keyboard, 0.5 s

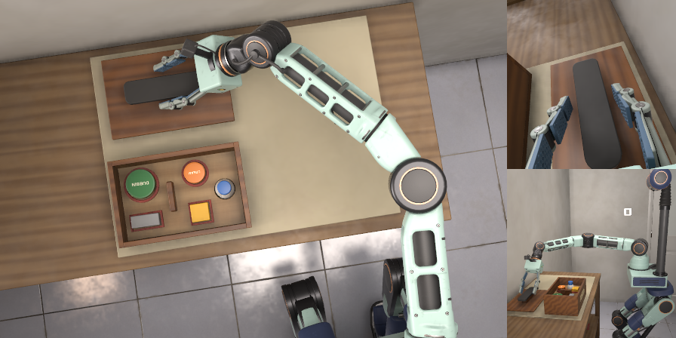R -163 1332 275, -70 70 -11, -16 0 99, 66. Base. Camera 1406, 1 100 8, 100 -1 0

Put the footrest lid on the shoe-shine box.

> f10
